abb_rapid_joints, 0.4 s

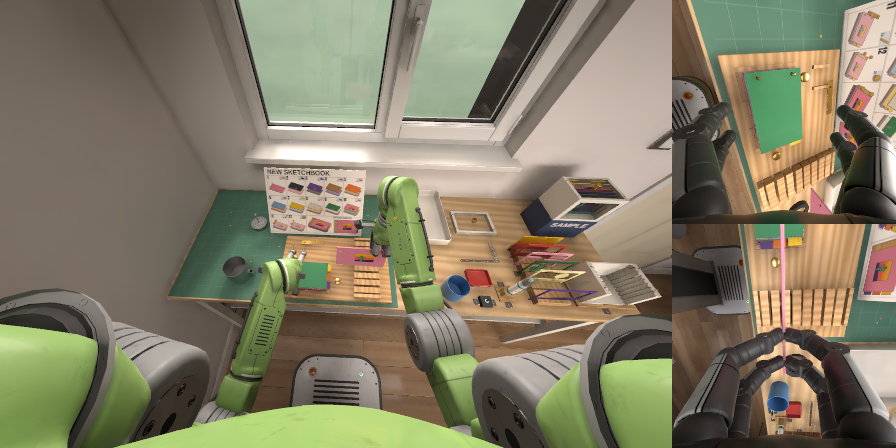R joints -10 -22 81 52 122 149 131, 459 -119 243, -5 3 -100, 100 -1 -5, 0, tips 19 -6 145, 18 6 145, -18 6 145, -18 -6 145. L joints -12 -36 32 108 144 96 -24, 414 159 141, 43 4 -90, 90 -13 42, 118, tips 18 67 147, 18 -67 147, -18 -67 147, -18 67 147. Torso joints 826. Base. Head 2 55. Camera 102 3 883, 58 2 -82, 4 -100 0
T_ROB_R: MoveAbsJ [-10.2,-22.0,80.6,52.3,121.7,148.9,131.0], vmax, fine, tool0;
T_ROB_R: g_MoveTo 0.0;
T_ROB_R: Set_thumb [18.6,-5.7,145.2];
T_ROB_R: Set_index [18.4,6.4,145.4];
T_ROB_R: Set_middle [-18.4,6.0,145.4];
T_ROB_R: Set_ring [-18.4,-6.1,145.5];
T_ROB_L: MoveAbsJ [-12.0,-35.9,32.2,108.3,143.6,95.9,-24.2], vmax, fine, tool0;
T_ROB_L: g_MoveTo 118.5;
T_ROB_L: Set_thumb [18.4,67.2,147.0];
T_ROB_L: Set_index [18.4,-67.3,146.7];
T_ROB_L: Set_middle [-18.4,-66.9,146.7];
T_ROB_L: Set_ring [-18.4,66.8,146.8];
Set_torso [826.2];
Set_base [0.0,0.0,0.0];
Set_head [2.4,54.7];

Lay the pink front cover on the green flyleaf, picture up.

T_ROB_R: MoveAbsJ [-12.1,5.9,67.0,31.2,129.8,153.1,135.0], vmax, fine, tool0;
T_ROB_R: Set_thumb [18.6,22.3,126.4];
T_ROB_R: Set_index [18.4,-32.6,115.4];
T_ROB_R: Set_middle [-18.4,-32.3,115.8];
T_ROB_R: Set_ring [-18.4,33.5,114.8];
T_ROB_L: MoveAbsJ [-22.1,-43.1,26.2,119.2,140.4,73.9,-7.6], vmax, fine, tool0;
T_ROB_L: g_MoveTo 118.0;
T_ROB_L: Set_index [18.4,-67.2,146.7];
T_ROB_L: Set_middle [-18.4,-67.0,146.7];
T_ROB_L: Set_ring [-18.4,66.9,147.1];
Set_torso [824.4];
Set_base [0.1,0.1,0.0];
